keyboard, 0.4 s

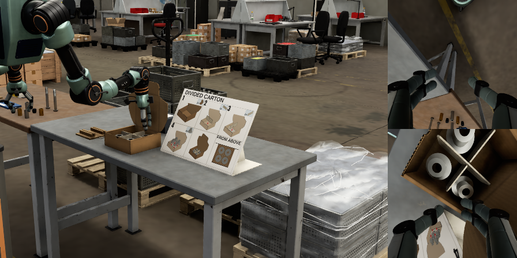R -204 616 2195, 11 99 7, 4 -7 100, 29, tips 0 -24 145, 12 23 147, -12 23 147. L -811 587 2354, 0 97 26, -97 7 -24, 55, tips 0 37 145, 12 -35 147, -12 -35 146. Base. Camera 1548, 0 28 96, 100 -1 0

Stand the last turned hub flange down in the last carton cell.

B 11 20 -9.6
